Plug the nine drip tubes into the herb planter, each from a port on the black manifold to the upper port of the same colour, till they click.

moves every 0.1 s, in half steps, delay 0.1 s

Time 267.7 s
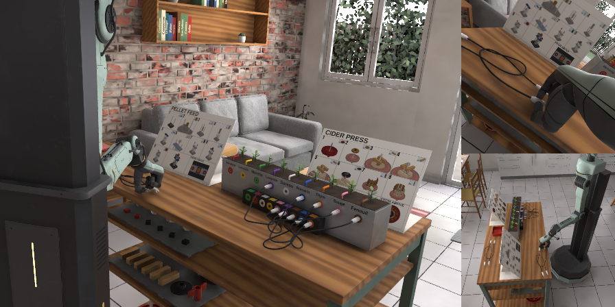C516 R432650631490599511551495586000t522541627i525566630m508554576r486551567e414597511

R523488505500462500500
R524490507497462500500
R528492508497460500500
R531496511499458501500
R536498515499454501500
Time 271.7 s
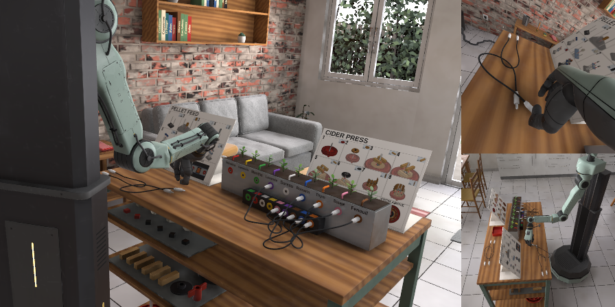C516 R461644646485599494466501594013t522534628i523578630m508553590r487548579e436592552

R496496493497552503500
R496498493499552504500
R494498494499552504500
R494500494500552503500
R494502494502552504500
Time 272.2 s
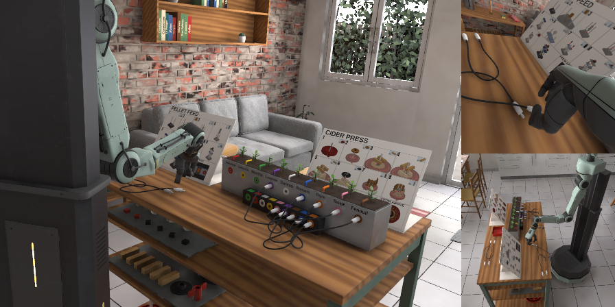C516 R460644644479598501516502599012t522534628i523578630m508553590r487548580e426596540

R494504494500552506500
R494502494500552506500
R491502495502552504500
R491502495502552504500
R493500493502552504500
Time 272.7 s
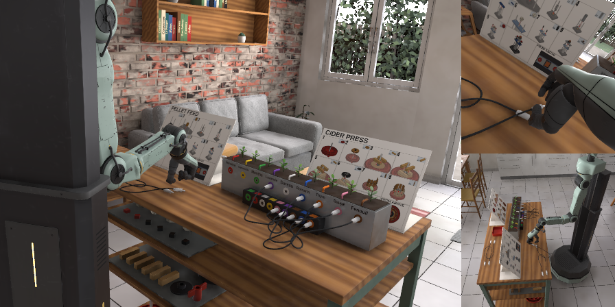C516 R458644643478597513562504578012t522534628i523578630m508553590r487548580e419597531

R493500493503554503500
R491498495503554503500
R491500495503552506500
R491500495504552504500
R490500496503552503500
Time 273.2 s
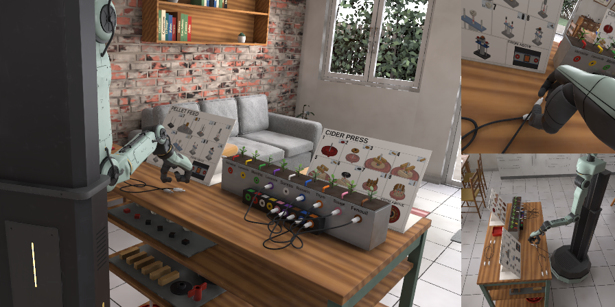C516 R456644642484595527592505538012t522534628i523578630m508553590r487548580e417598528

R490498496503552503500
R491498497504552504500
R491500497504552504500
R491502497503552503500
R491502497504552501500
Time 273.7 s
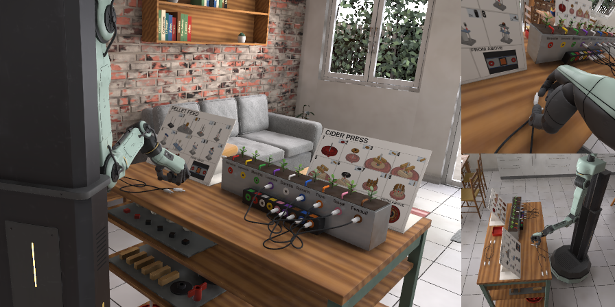C516 R454643641498593536599507488012t522534628i523578630m508553590r487548580e416597535

R491500497504552501500
R491500497503552503500
R493502499504552501500
R493504499503552500500
R493502499503552500500
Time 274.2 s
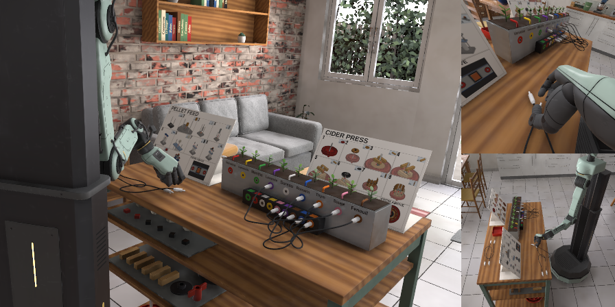C516 R453643640517591538581509442012t522534628i523578630m508553590r487548580e415595547

R494500500503546500500
R494502500500536500500
R497502500500526500500
R497500500500516500500
R499500499500510500500
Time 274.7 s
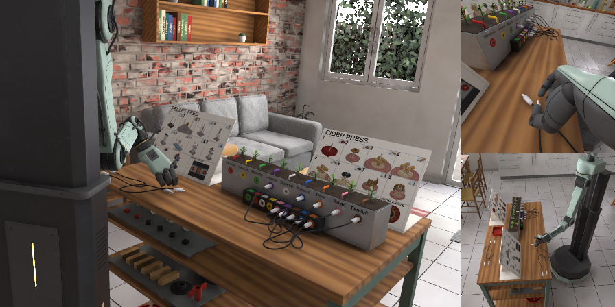C516 R452644640529590533559510420012t522534628i523578630m508553590r487548580e415592558

R500500500
R500500500
hold
hold
R507506504497506506500
R516510507495514511500
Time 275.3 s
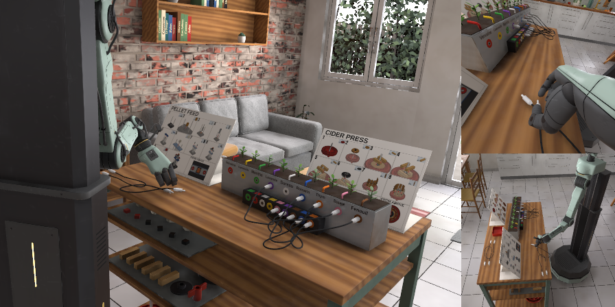C516 R452644640529590532557510419012t522534628i523578630m508553590r487548580e415591560

R526514511492520514500
R530522512491524519500
R524530509492520517500
R517534505495514511500
R509530503497508506500
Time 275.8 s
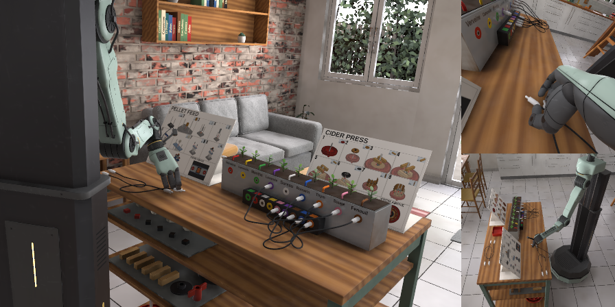C516 R458651642521596520540510409012t522534628i523578630m508553590r487548580e421585573

R501524501
R499514501
hold
Ri500500501
Ri500501502
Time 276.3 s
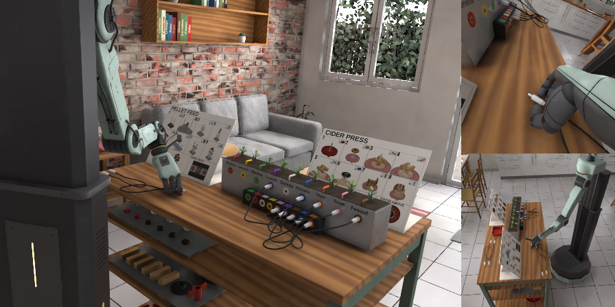C516 R459654642520596518537510408012t522534628i524578629m508553590r487548580e422584575

Rt500501501i500500502
Rt500504500i500497501
R500506500t500505500i500496501
Ri500496501
Ri500496501
Rt500501500i500496501
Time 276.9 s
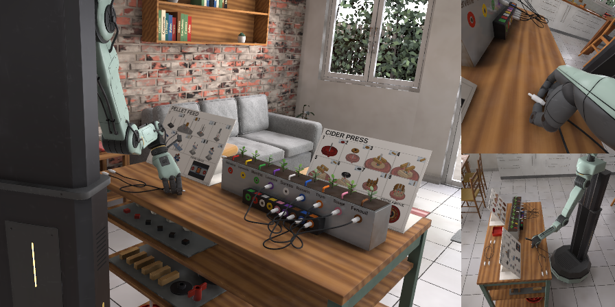C516 R459654642520596518537510408005t522539629i524573630m508553590r487548580e422584575

Rt500501500i500496501
Rt500498500i500501501
Rt501505497i501495498m500500498r500500498
Rt502513493i502489494m500499496r500500496
Rt502518491i503484491
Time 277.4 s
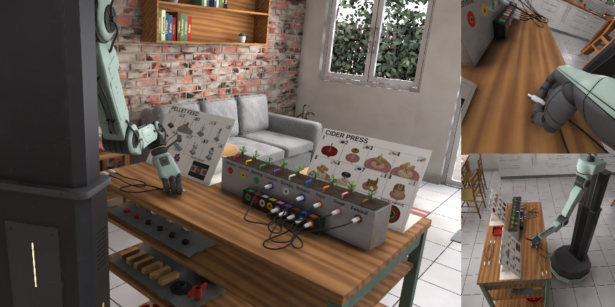C516 R459655642520596519537510408001t522541627i525569629m508553588r487548578e422584575

Rt502515493m500500496r500500496
Rt503516493i503484492m500500496r500500497
Rm500500496r500500497
Rm500500496r500501497
Ri503484491m500500496r500501497
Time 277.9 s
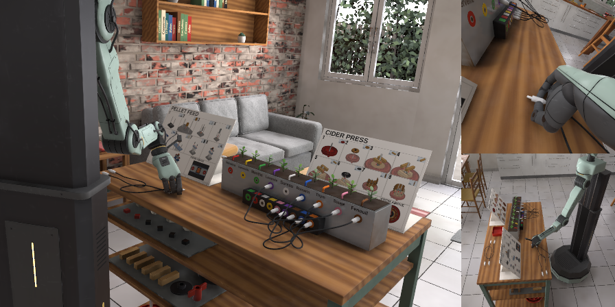C516 R459654642520596519537510408000t521542627i525568629m508552581r487549573e422584575

R499500499
R499494499m500500497r500501497
R500488500t503515494i503485492m500501497r500501497
R500484500t503511496i502489494r500501497
R500486500t502506498i501493496m500501498r500501498
